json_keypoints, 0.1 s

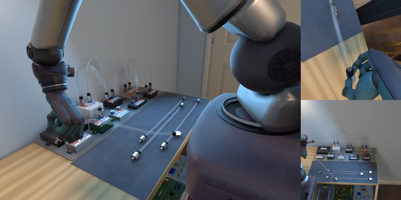R 506 131 155, 28 43 -86, -86 -28 -42, 5, tips 20 32 107, 18 60 108, 6 45 63, -10 43 56, -22 42 51. Base. Camera 81 360 451, 46 -79 -40, -87 -49 -3
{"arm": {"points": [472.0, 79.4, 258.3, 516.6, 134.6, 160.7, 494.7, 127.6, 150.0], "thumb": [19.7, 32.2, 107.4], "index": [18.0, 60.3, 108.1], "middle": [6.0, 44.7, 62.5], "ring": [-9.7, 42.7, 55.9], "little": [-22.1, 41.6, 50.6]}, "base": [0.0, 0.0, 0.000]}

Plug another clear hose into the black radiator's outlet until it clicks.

{"arm": {"points": [512.8, 117.3, 280.1, 562.9, 158.6, 178.8, 547.1, 150.5, 169.6], "thumb": [21.2, 58.8, 88.0], "index": [24.1, 36.3, 90.2], "middle": [6.0, 44.8, 62.4], "ring": [-9.9, 42.1, 56.5], "little": [-21.8, 41.6, 50.5]}, "base": [0.0, -0.2, 0.000]}
